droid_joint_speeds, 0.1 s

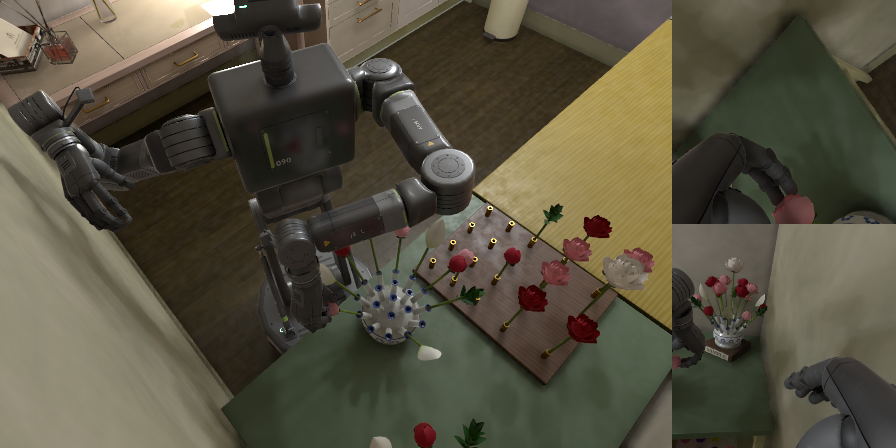R joints 137 141 -59 136 -49 101 -156, 93 -377 419, 26 44 -86, 96 -10 25, 96, tips 15 -12 123, 21 106 124, 4 106 125, -13 107 122, -28 104 102. L joints 95 1 -96 96 73 -88 32, 382 -66 224, 4 57 -82, -54 70 46, 24, tips 16 -27 124, 23 -66 125, 6 -66 124, -10 -43 56, -22 -42 51. Torso joints 384. Base. Camera 734 -155 1092, -53 18 -83, 37 93 -3

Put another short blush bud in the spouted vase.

[0.00, 0.00, 0.00, 0.00, 0.00, 0.00, -0.01, 0.00, 0.000, 0.000, 0.000, 0.000, 0.000, 0.000, 0.000, 0.000, 0.000, 0.000, 0.000, 0.000, 0.000, 0.000, 0.000, 0.03, -0.06, 0.04, -0.05, 0.04, -0.04, 0.00, 0.90, -0.013, 0.053, 0.017, 0.007, -0.026, 0.016, 0.003, -0.013, 0.005, 0.000, 0.000, 0.000, 0.000, 0.000, 0.000, 0.000, 0.000, 0.000, 0.00]
